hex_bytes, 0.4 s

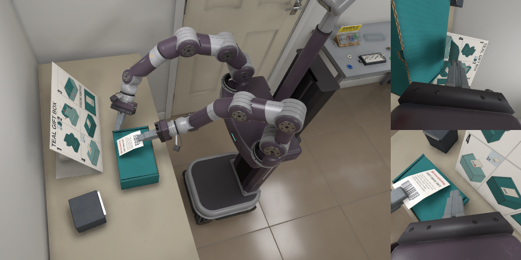R -176 1130 699, -22 73 -64, -94 2 34, 0. L -74 1111 640, -93 27 -26, -26 -96 -7, 0. Base. Camera 1270, 12 84 53, 99 -14 0

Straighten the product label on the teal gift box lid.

87C931876800800800FF67DC863950800800800FF86B2830805
